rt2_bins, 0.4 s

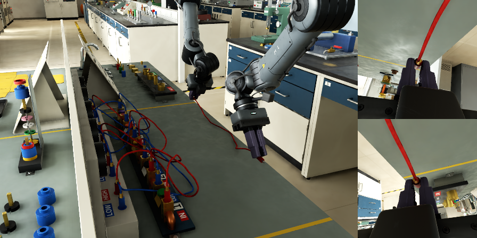R 66 -244 60, 0 -63 -78, 100 -5 4, 11. L 75 281 60, 0 64 -77, -100 -7 -6, 11. Base. Camera 535 960 493, -29 -87 -39, -95 32 0

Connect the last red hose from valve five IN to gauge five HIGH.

0 168 137 152 173 110 107 254 177 83 152 87 102 159 254 128 128 128
